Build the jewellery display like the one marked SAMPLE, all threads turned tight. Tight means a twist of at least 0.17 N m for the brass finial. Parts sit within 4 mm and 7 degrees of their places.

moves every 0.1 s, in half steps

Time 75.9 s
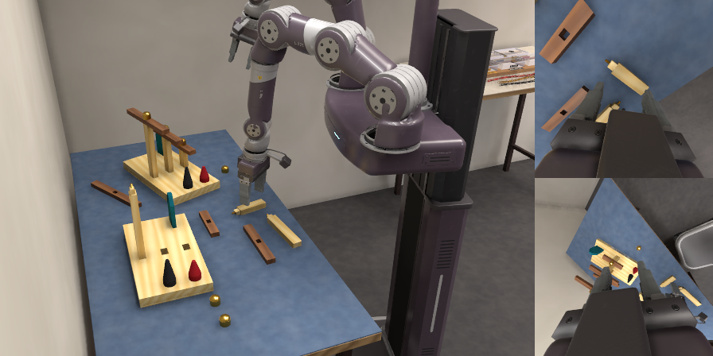C528 R475620663471594517592532478048e535517629 L486694588494600508553497585070e504571571

L584498449475538465500
L578492439473536466500
L568486428469536468500
L559478424469536471500
L547474421466536474500
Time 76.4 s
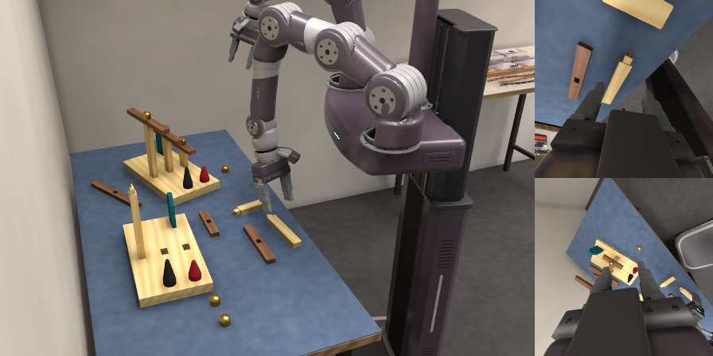C528 R475620663471594517592532478048e535517629 L504691571520596479577497564070e505569572

L537470419465534477500
L526474428469530481500
L517482441474524488500
L510494460483516492500
L507502477489508496500
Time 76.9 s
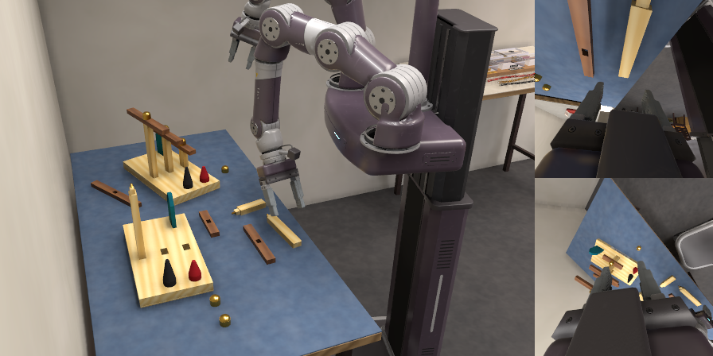C528 R475620663471594517592532478048e535517629 L508687557525586455589499546070e505570573

L504506489495504498500
L503506496
hold
hold
hold
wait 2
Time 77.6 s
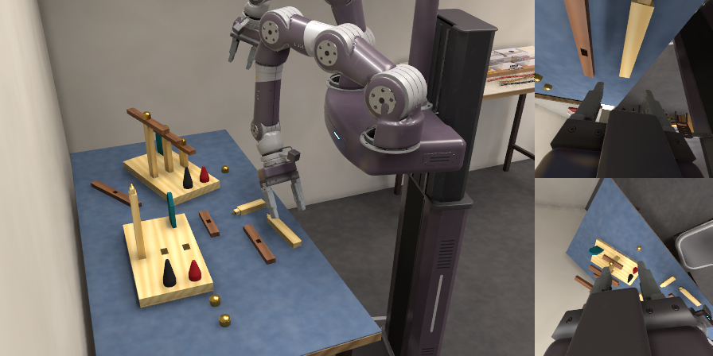C528 R475620663471594517592532478048e535517629 L509688556525585453589499545070e505572574

L502508499500500500480
L502520499
L502532499
L502542499500498500500
L502550499501498502500
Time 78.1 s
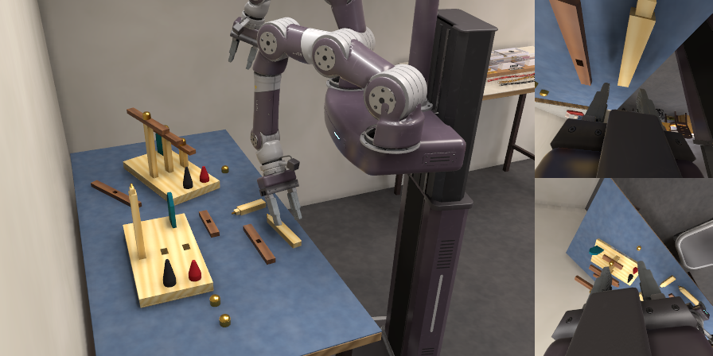C528 R475620663471594517592532478048e535517629 L508696556525585453589499546050e504578575

L504550500
L504542500
L502530499
L500518500
hold
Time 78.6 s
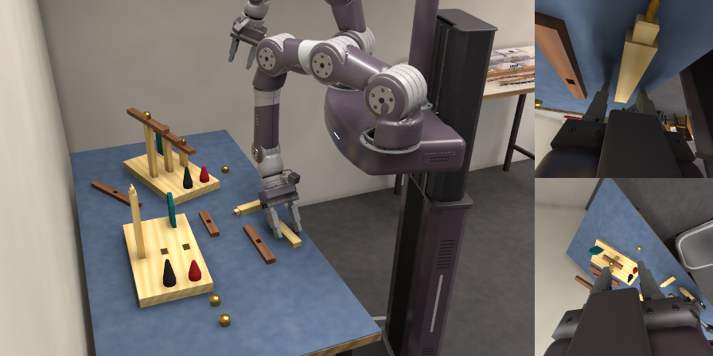C528 R475620663471594517592532478048e535517629 L509705557525585453589500546050e503588576

L502502499
hold
hold
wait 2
L502498499498500501460
L502498499498500501460
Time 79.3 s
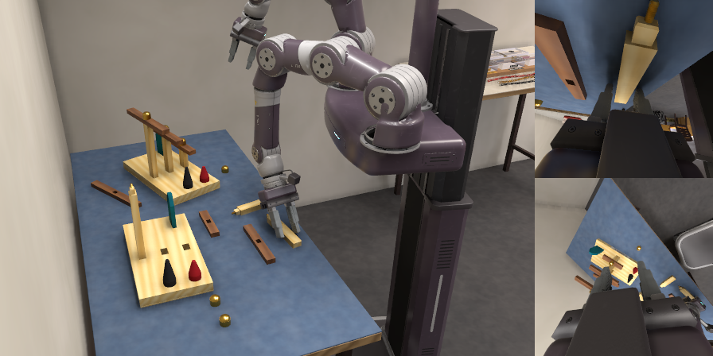C528 R475620663471594517592532478048e535517629 L509705557524585453589500546026e503588576

L501498497500500500461
L501500497
L502496499
L502488499
L501476502503498501500
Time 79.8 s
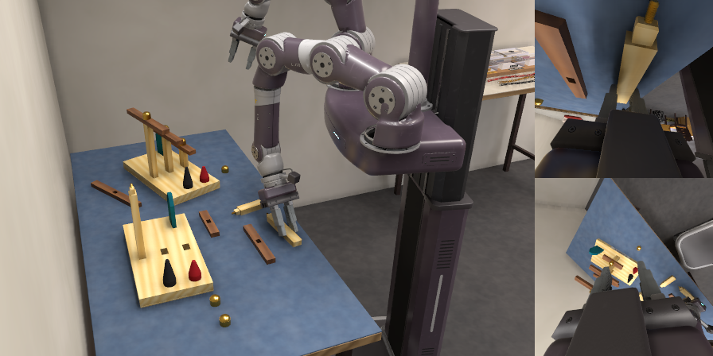C528 R475620663471594517592532478048e535517629 L509703557525585453589500546025e503587576

L501462506505494502500
L499456516511488504500
L492454530519480507500
L481458540525472510500
L466464545530468517500
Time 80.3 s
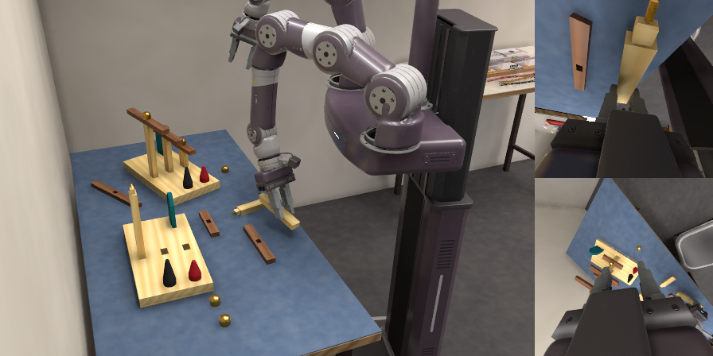C528 R475620663471594517592532478048e535517629 L506693564525593471580498560025e503573572

L446470545532468525500
L428474540531468532500
L416474533529470537500
L406472526528472542500
Re501500502 L412472519525474539500e491472476
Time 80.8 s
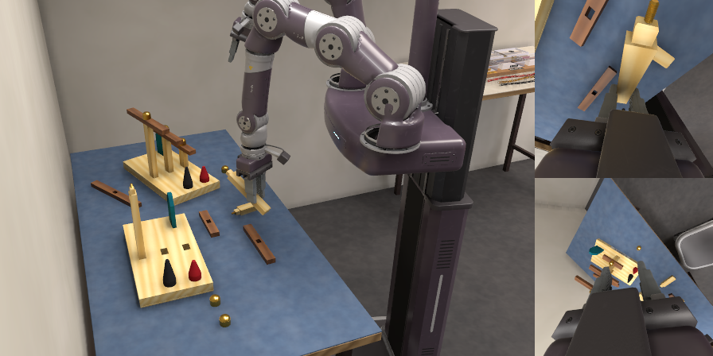C528 R475620663471594517592532478048e535517629 L484685574498600501560501580025e502562563

Re500498500 L430474511518480529500e497482479
Re500498500 L444478508516484524500e512494474
Re500498500 L448478507515486522500e531504468
Re497500499 L445474501513484523500e547512458
Re497500499 L440468495515480526500e558518450
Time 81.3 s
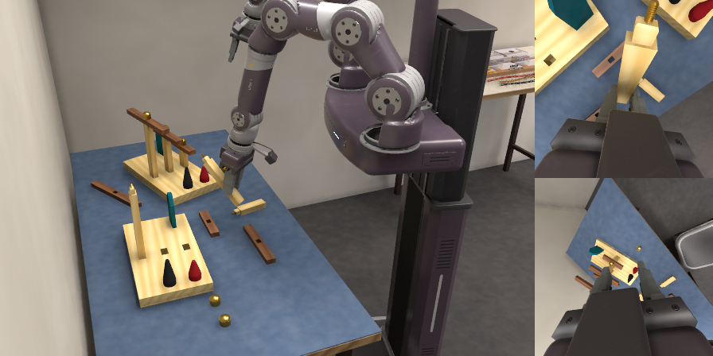C528 R475620663471594517592532478048e535517629 L468679576475596513547500588025e506561555

Re500500500 L436466490514480529500e565528450
Re501500502 L424458480513476533500e572540446
Re501500502 L413446466513470538500e579552443
Re501500502 L425448458509470533500e565544454
L445458453502472528500e535524475
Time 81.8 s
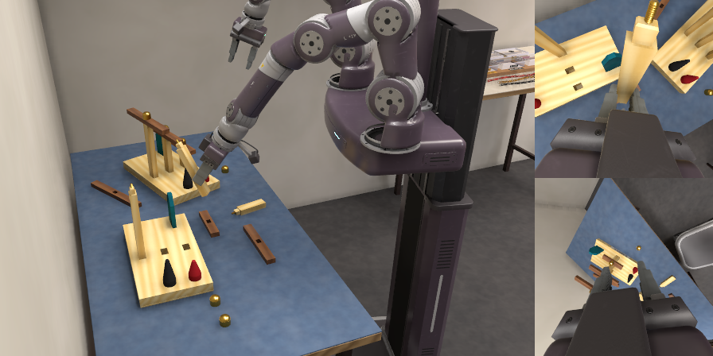C528 R475620663471594517592532478048e535517629 L448667569446583514525500597025e523570542

L454464453500474524500e512506488
L455472451499474522500e498502492
L451484439498470525500e489510494
Re502500499 L451502424498464529500e484528494
Re498500501 L458526416498462529500e477548498
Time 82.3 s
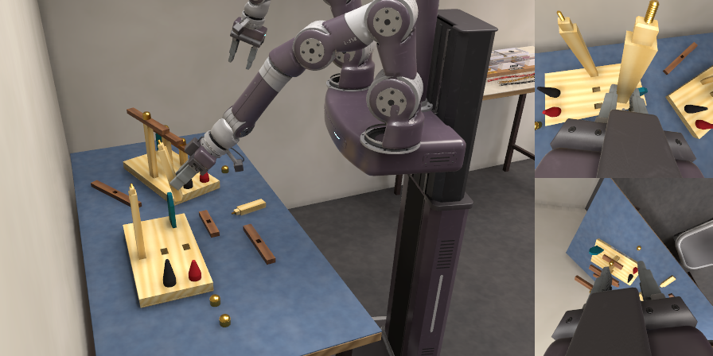C528 R475620663471594517592533478048e535517629 L435663553427568496497503600025e522573539

Re497498499 L469548415498462528500e467560500
Re497500499 L478566420498464525500e456568505
Re499500498 L486570432499468521500e454572506
Re499500498 L492568446499476516500e467570505
L500560462498484510500
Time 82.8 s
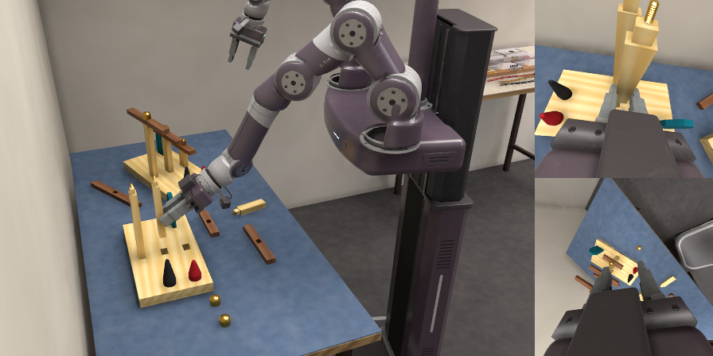C528 R475620663471594517592532478048e535517629 L429680536420554474470500595025e513590540

L506546480498492505500
L507532490
L505518496
L504508498
hold
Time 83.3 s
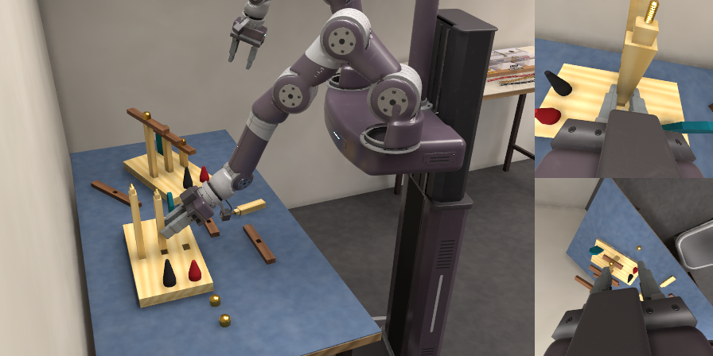C528 R475620663471594517592532478048e535517629 L429685535419552472468500595025e511597540

hold
hold
L502500499
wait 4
L503500496
L503504496
L504506498502498499500
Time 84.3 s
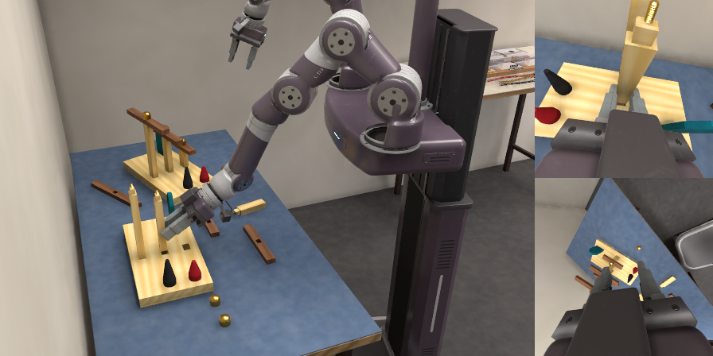C528 R475620663471594517592532478048e535517629 L429687534420553472468501595025e511598540

L504508498
L504508498
L502508499
L502508499
L502508499
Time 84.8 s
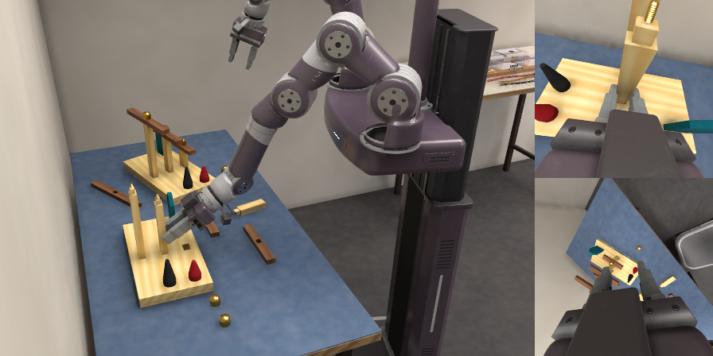C528 R475620663471594517592532478048e535517629 L429689534420553472467500594025e511600540

L502508499
L501510497
L502508499
L502508499
L502508499
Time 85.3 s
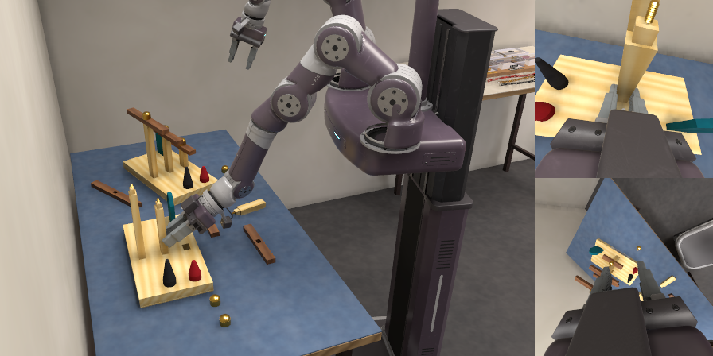C528 R475620663471594517592532478048e535517629 L429692534420553472467500594025e510602540

L501508497
L502508499
L502508499
L502508499
L503508496
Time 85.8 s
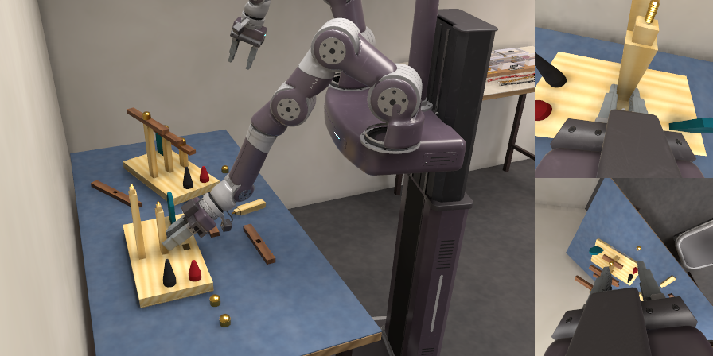C528 R475620663471594517592533478048e535517629 L429694534420553472467500594025e510605540

L503508496e505512497
L501510497e507512497
L501500497e498496501
Le494494501
hold
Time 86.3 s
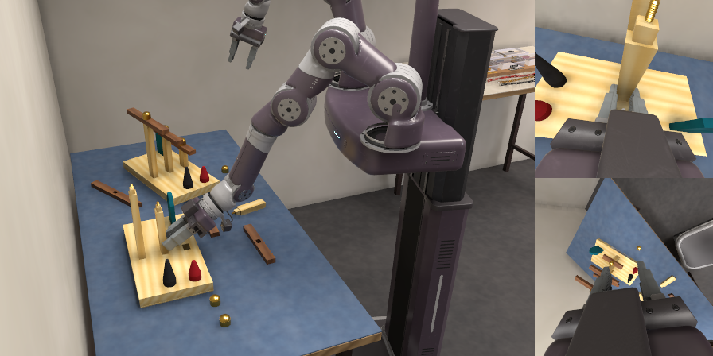C528 R475620663471594517592532478048e535517629 L429694534420553472467500594025e510605540

hold
hold
hold
R502498499500500500503 L502500499500500500521
hold
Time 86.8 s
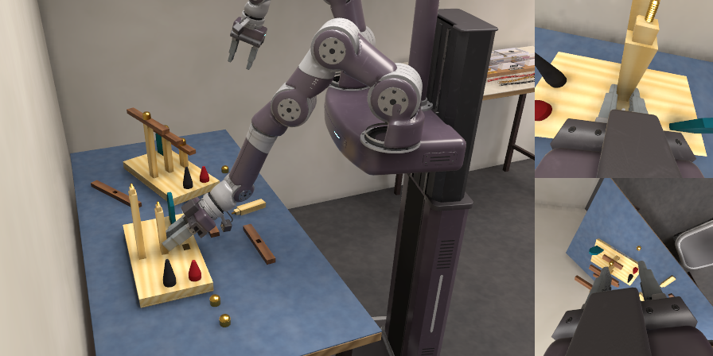C528 R475620663471594517592532478051e535517629 L429694534420553472467500594039e510605540

hold
hold
R506500493500498500500 L506494499
R507508488499492498500 L512492501
R509520478497482493500 L520482504
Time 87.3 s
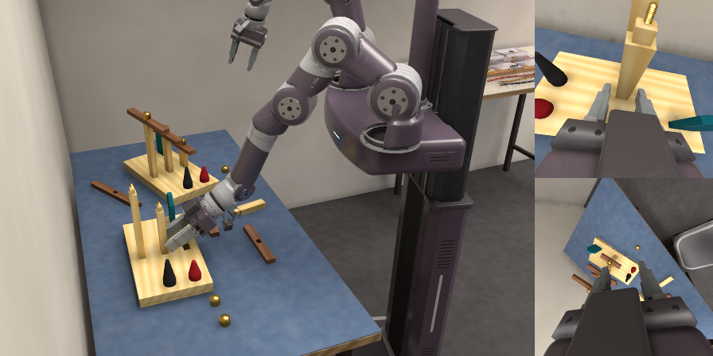C528 R476622662471595515593531481051e535517629 L431693535420553472467500594046e511604540

R512534468495472489500 L530470508
R517548457493464486500e482506509 L535454508e513444509
R522558448491456482500e460518514 L537438504499498498500e509426509
R523564441490450478500 L536428487501492497500
R523564441490448478500 L534428464500484496500
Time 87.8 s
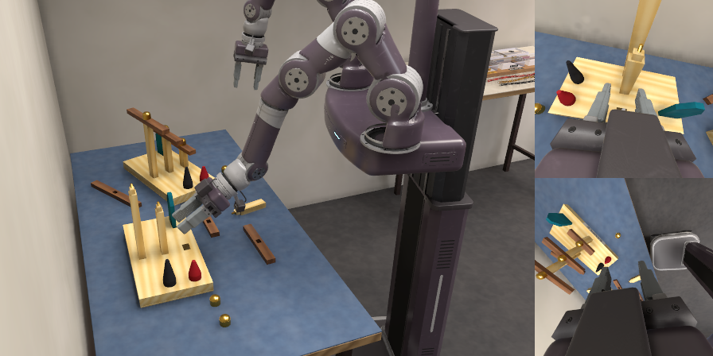C528 R481638648487599498597513521051e522522633 L441677533423555468462500593046e516585541

R525564440491450480500 L538442440501476493500
R526564442491450480500 L548452420500468491500
R526564442490450478500 L559460408501464488500
R526562443490450478500 L566466405503462488500
R526562443489448481500 L573468406507458486500
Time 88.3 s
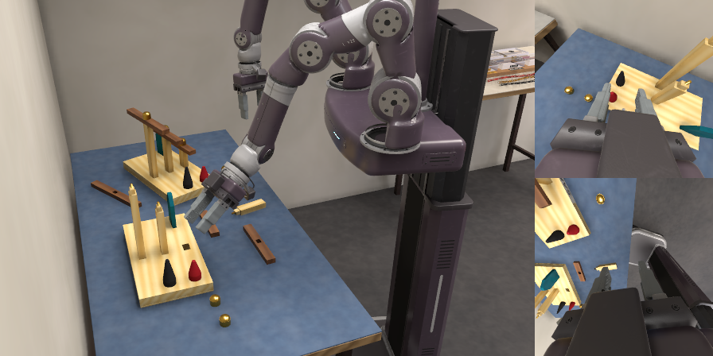C528 R486654634508599489581500558051e508531634 L454668513439562451439503579046e520573535

R525562446489450481500 L577468411509456487500
R525564446491450480500 L583466417511456486500
R526564448491450480500 L587464422514456487500
R526562448491450480500 L590462429518454487500
R526560448491450480500 L589460436522454490500
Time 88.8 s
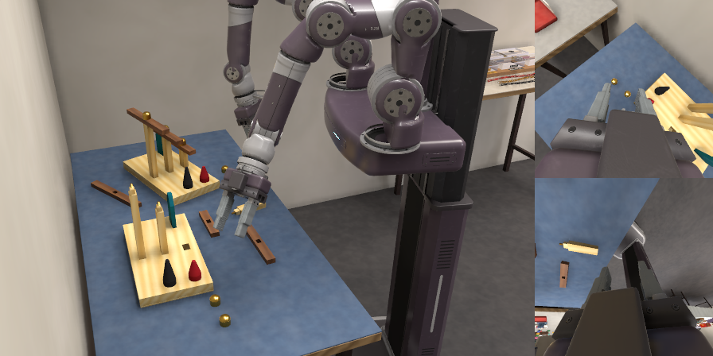C528 R493671620532594489545495589051e490547627 L475659493468576443414502551046e526557526

R525562449491450480500 L586456444525452493500
R523562450489450481500e470544470 L581452451529452495500e509418463
R523558454489452481500e468576442 L571448458532452498500e505412460
R519550460492460484500e484542466 L560446463532454503500e515420462
R514538469494470487500 L546438465531454510500
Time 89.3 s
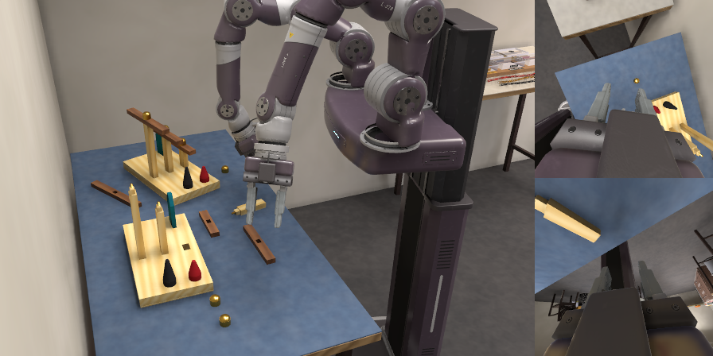C528 R498686609550587499505499600051e481566612 L493646482489590458401493512046e532536517

R510528480496478491500 L535434466532454516500
R506514489498488496500 L518426463530456521500
L502422457527458525500
L494422454521462526500
L488430455516468525500
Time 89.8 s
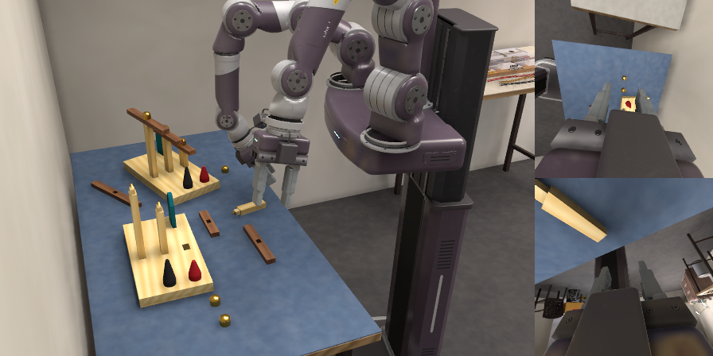C528 R499689606553585502497500600051e480572607 L495627471481595476407475472046e542521511

L488442461512476521500
L494458472507482514500
R503500501 L497476484502490508500
Re490500498 L499488494e503500501
R503498501500498500500 Le504506503
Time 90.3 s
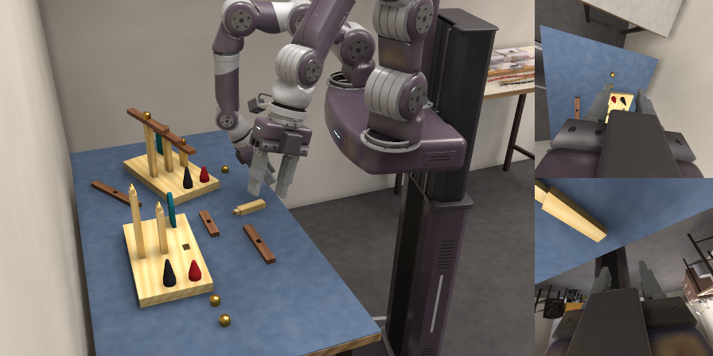C528 R499689606553585502497500600051e479572607 L493620466474594478414468461046e547518511

hold
hold
hold
R501500502
hold
L502500504
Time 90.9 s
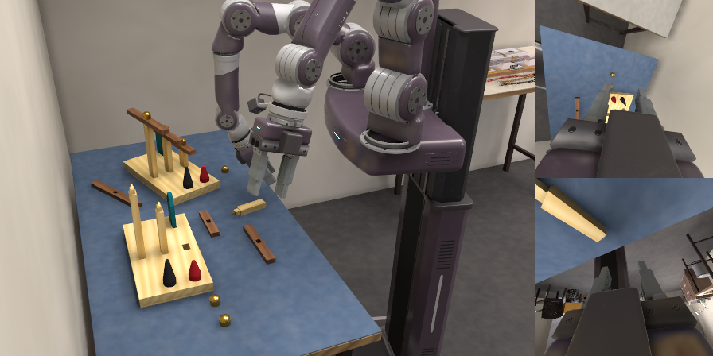C528 R499689607553585502496500600051e479572607 L493620466475594478414468461046e547519511

hold
hold
hold
B500499503
B500494514
B500488529
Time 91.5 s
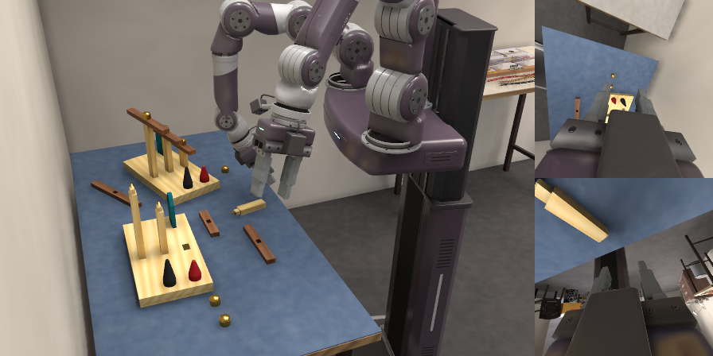C528 R498689606553585504493499600051e478572607 L496620465475594477415468459046e548519512

B501482543
B501477555
B502473565
B502470572
B502469575
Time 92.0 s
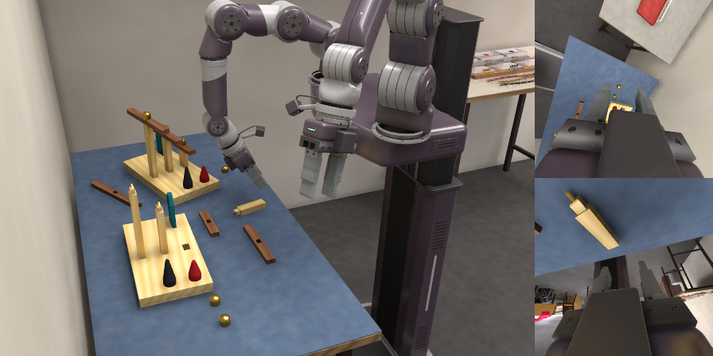C528 R490689602551585516471500596051e471572598 L519620464481594472426468441046e558519520

B502470574
B502472569
B502474562
B501478552
B501484539
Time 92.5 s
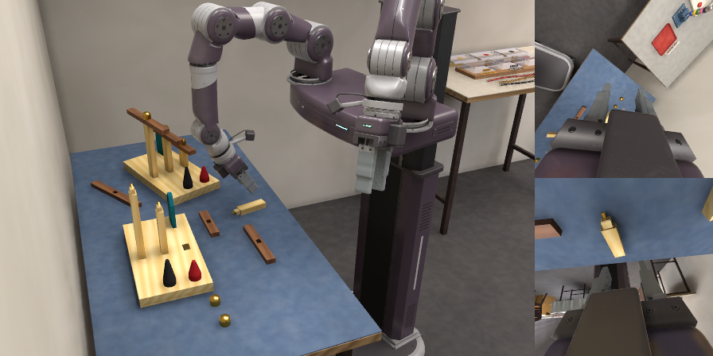C528 R482689596546585527450500587051e464572587 L542620468488594469441467426046e568519532

B501490525
B500496510
hold
hold
hold
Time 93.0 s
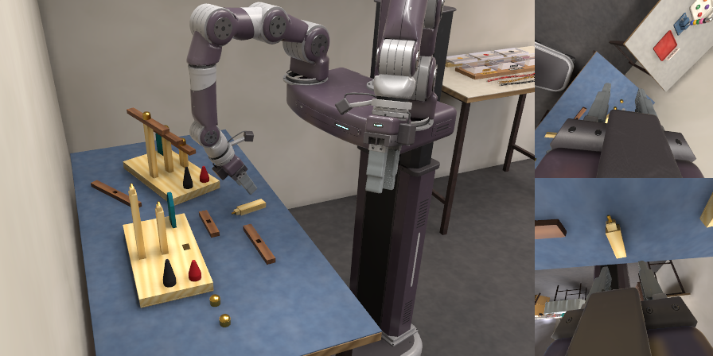C528 R482689594545585528448499585051e463572585 L545620469488594468443468424046e570519535

hold
R501502502
R503512501
R505524497
R507542497
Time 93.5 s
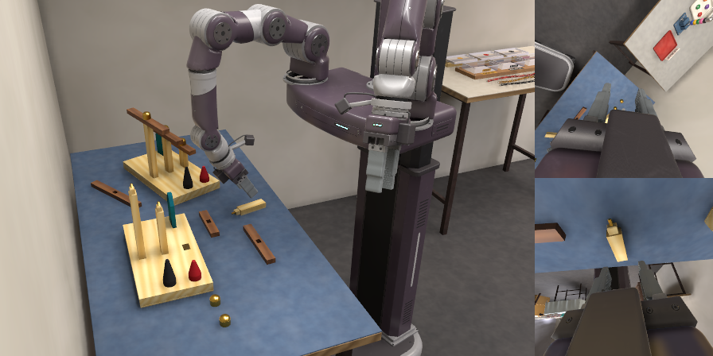C528 R483693594545585528448499585051e463574584 L545620469489594468443468424046e570519535

R507554497499500498500
R507556497
R505548497
R503530501
R501514502
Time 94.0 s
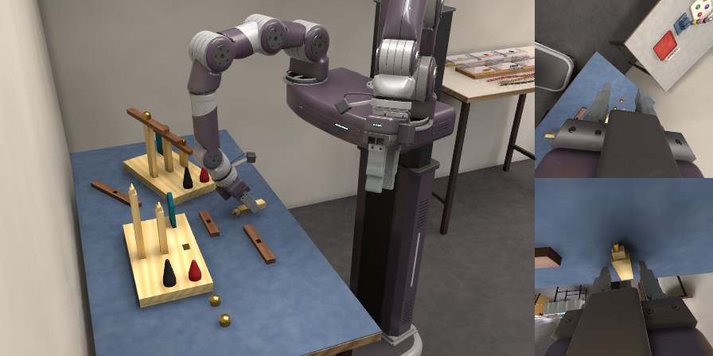C528 R484705593546584528448500585051e462587582 L545620469489594468443468424046e570519535

R500504500
hold
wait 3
R501500502500498500460
R501500502500498500460
R501498502500500500460
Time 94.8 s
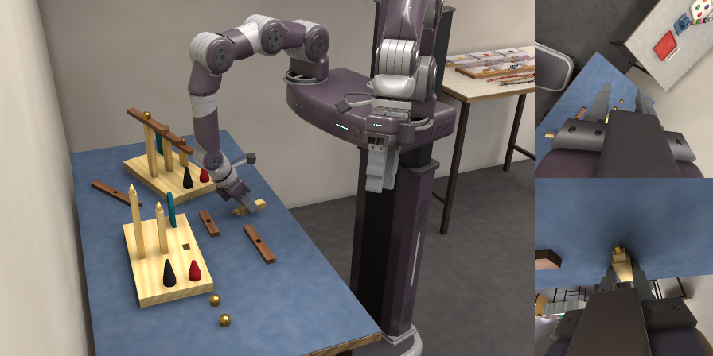C528 R484705593546584528447500585025e462588582 L545620469489594468443468424046e570519535

R501498502500500500490
R501494502500500500490
R501486502500500500490
R497474499499500503500
R491464495497498508500
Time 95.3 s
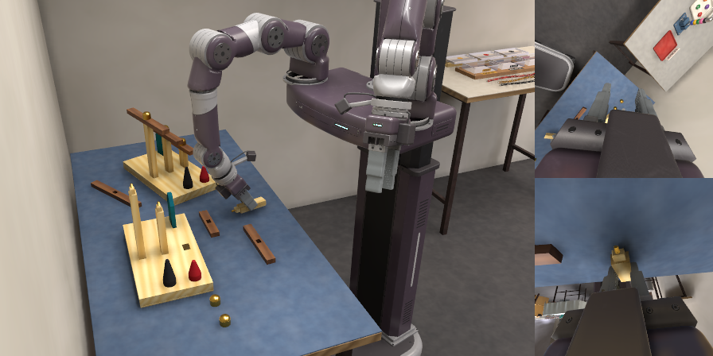C528 R483703593545585528447500585025e463585582 L545620469489594468443468424046e570519535

R481456483494496516500
R468452469490494525500
R457454447483492534500
R451460428475494541500
R449464411467494542500
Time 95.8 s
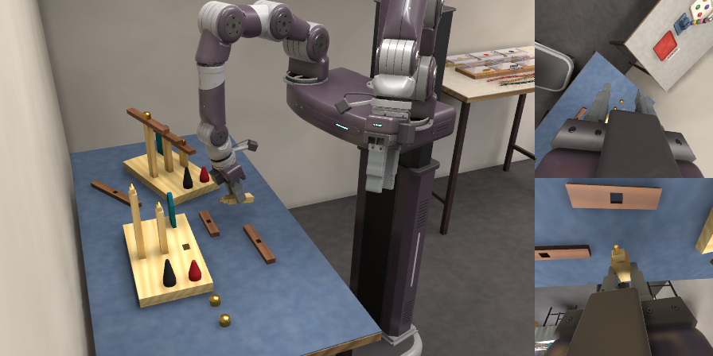C528 R474692582520596518444496582025e470568580 L545620469489594468443468424046e570519535

R453466400461494540500
R457470394459496539500
R462474392458496537500e542486491 Le500498500
R465478393458496537500e539498488
R466478394459498539500e535508481 Le500500500
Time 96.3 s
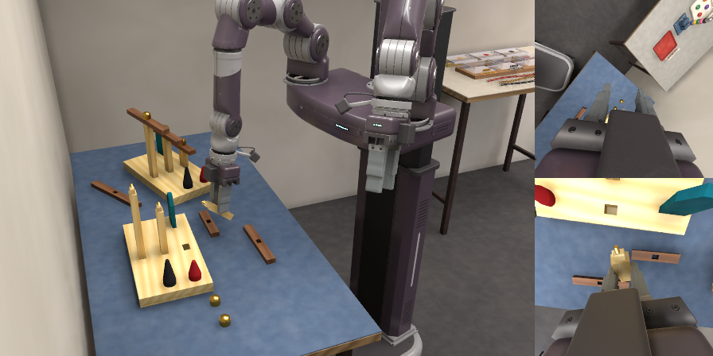C528 R463685554485597483440505580025e481561577 L545620469489594468443468424046e570519535

R463478407462502542500
R459476427468508546500
R454478449474514548500
R451482472479522550500
R454492491482528546500
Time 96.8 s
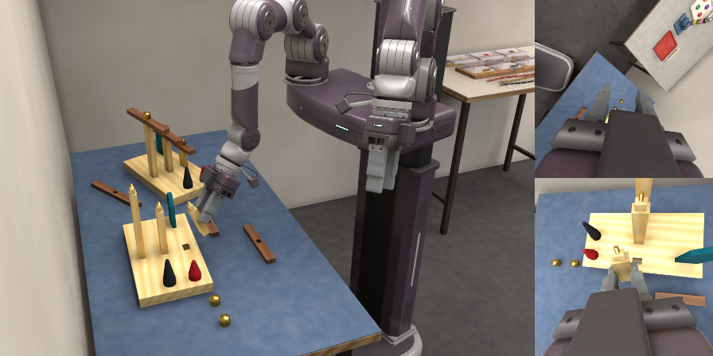C528 R452679536447576463445503584025e489567569 L545620469489594468443468424046e570519535

R460504503485532543500
R470514512488530535500
R479524516490524525500
R487528515492516517500
R494530511495510509500
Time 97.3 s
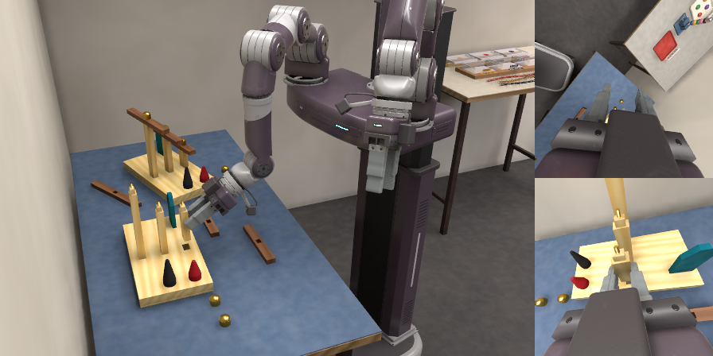C528 R444683538421554471465500594025e493583562 L545620469489594468443468424046e570519535

R499526507
R502516504
R501506502
hold
hold
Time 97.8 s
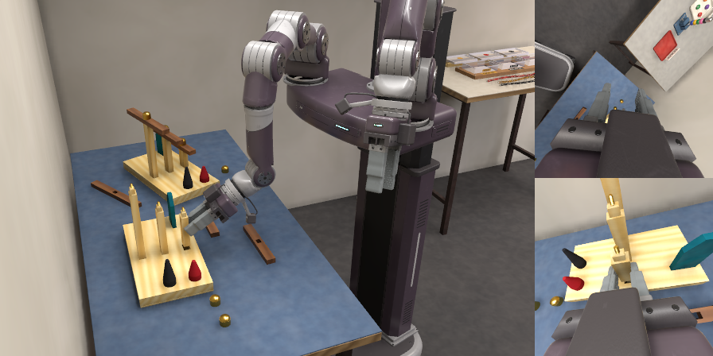C528 R444687538420553472467500594025e494588561 L545620469489594468443468424046e570519535

hold
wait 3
R500502504
R501504506502500499500
R499506507
R498506505
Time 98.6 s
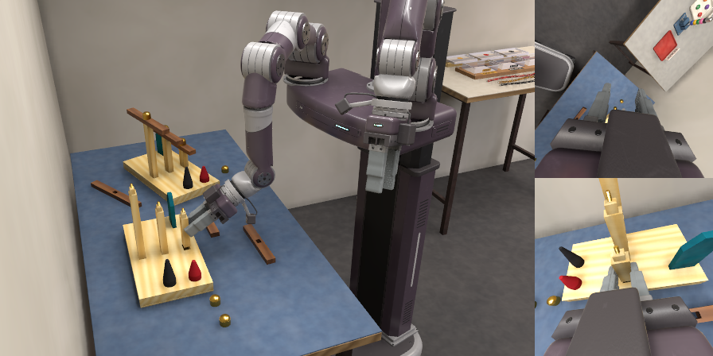C528 R444688539420554473467499594025e493588562 L545620469489594468443468424046e570519535

R500508504
R500508504
R502508504
R502508504
R501508502
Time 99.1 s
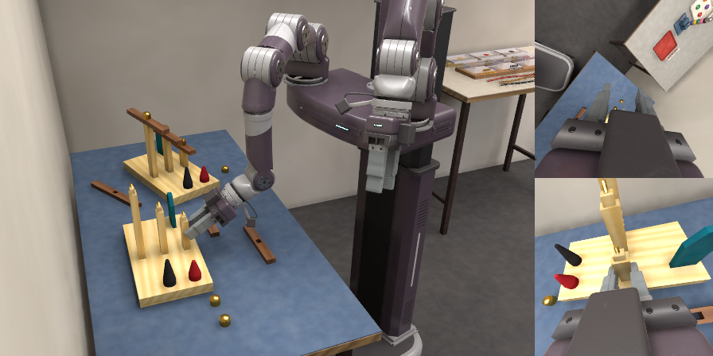C528 R444691539420553473467499594025e493591562 L545620469489594468443468424046e570519535

R502510504502500499500
R501510502
R502510504
R502508504
R502508504
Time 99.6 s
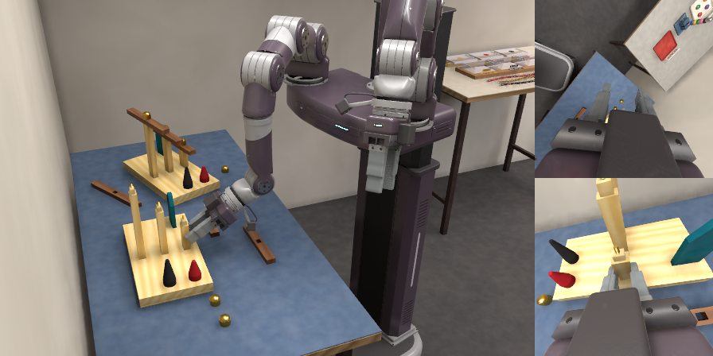C528 R444694539420554473467499594025e493594561 L545620469489594468443468424046e570519535

R502508504
R502508504
R502510504
R502508504
R502508504
